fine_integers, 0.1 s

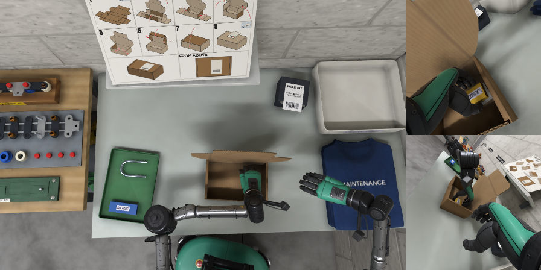R 562 -167 167, 16 20 -97, 9 97 21, 60, tips 15 9 124, 21 84 125, 4 85 125, -13 85 122, -28 87 109. L 552 28 41, 0 0 -100, -99 -16 0, 51, tips 15 -13 124, 21 -79 126, 4 -80 125, -13 -80 122, -28 -82 110. Base. Camera 458 203 1211, 20 5 -98, 22 -98 0
56210,-16730,16748,1543,29704,3124,6010,1497,908,12422,2075,8370,12503,388,8466,12478,-1253,8452,12191,-2767,8662,10944,55187,2807,4095,23954,-20288,-60,5133,1454,-1318,12449,2130,-7932,12567,389,-7970,12512,-1264,-8038,12183,-2798,-8210,10964,0,0,0

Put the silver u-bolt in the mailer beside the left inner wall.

56203,-16718,16756,1543,29703,3124,6027,1502,899,12422,2071,8389,12503,384,8484,12481,-1249,8424,12189,-2768,8658,10946,55218,2802,6550,23954,-20287,-60,5158,1457,-1330,12450,2128,-7891,12566,394,-7919,12585,-1259,-8093,12183,-2778,-8122,10948,8,7,-2
